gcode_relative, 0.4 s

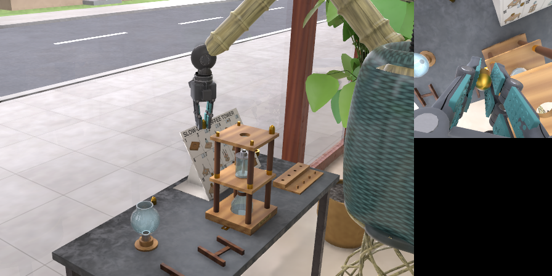R 711 -15 376, 0 0 -100, -68 -73 0, 18. Base. Camera -118 1305 919, 49 -79 -36, -85 -53 1

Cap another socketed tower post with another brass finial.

G91 G1 X-39.9 Y-14.9 Z15.4 A-0.3 B-0.1 C7.8 S0.0
